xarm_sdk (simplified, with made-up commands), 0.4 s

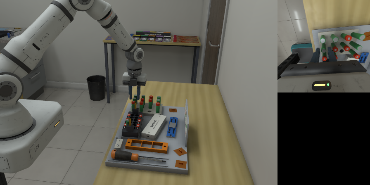R 428 436 894, 0 -1 -100, 100 1 0, 27. Base. Camera 613 -664 1440, -13 90 -42, 99 15 0
arm.set_servo_cartesian([428.2, 435.9, 894.1, -179.8, 0.3, 90.4])
arm.set_gripper_position(209)
base.move(0.0, 0.0, 0.0)

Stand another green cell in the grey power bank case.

arm.set_servo_cartesian([428.2, 436.0, 893.5, -180.3, 0.1, 90.4])
arm.set_gripper_position(108)
